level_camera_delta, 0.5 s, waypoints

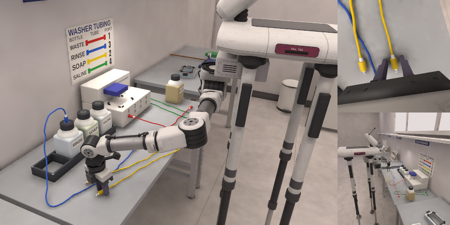R -229 807 900, 9 99 11, 76 0 -65, 33. Base. Camera 823, 2 45 89, 100 -4 0

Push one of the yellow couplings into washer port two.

R500503500500500500467 B500500500
